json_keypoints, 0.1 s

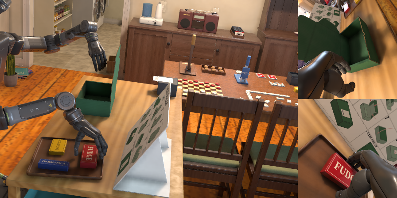R 608 -384 26, 1 -21 -98, 100 9 -1, 77, tips 15 0 124, 21 93 125, 4 93 125, -12 93 122, -27 95 107. L 524 294 142, 23 8 -97, -35 94 0, 30, tips 15 -24 124, 21 -69 126, 4 -69 125, -12 -70 121, -27 -72 109. Base. Camera 772 -1620 779, 2 93 -38, 99 2 12
{"right": {"points": [606.6, -358.4, 143.3, 559.5, -387.9, 26.3, 656.6, -379.5, 25.7], "thumb": [14.5, 0.2, 124.3], "index": [21.3, 92.6, 125.4], "middle": [4.2, 92.8, 125.4], "ring": [-12.5, 93.5, 121.7], "little": [-27.3, 94.9, 107.1]}, "left": {"points": [497.1, 284.2, 258.4, 515.7, 317.5, 141.9, 533.1, 270.6, 142.0], "thumb": [15.1, -24.3, 124.0], "index": [20.9, -69.4, 125.9], "middle": [3.8, -69.3, 125.4], "ring": [-12.3, -69.5, 121.3], "little": [-27.0, -72.1, 109.0]}, "base": [0.0, 0.0, 0.000]}

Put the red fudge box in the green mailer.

{"right": {"points": [606.3, -358.6, 138.2, 559.4, -388.0, 21.1, 656.5, -379.7, 20.7], "thumb": [14.6, 0.3, 124.4], "index": [21.3, 93.0, 125.4], "middle": [4.2, 93.1, 125.4], "ring": [-12.4, 93.0, 121.6], "little": [-27.2, 94.2, 108.0]}, "left": {"points": [497.0, 284.5, 258.5, 515.7, 317.8, 142.0, 533.1, 270.7, 142.1], "thumb": [15.2, -23.6, 124.0], "index": [20.9, -69.7, 125.9], "middle": [3.7, -69.6, 125.4], "little": [-27.0, -72.2, 109.1]}}
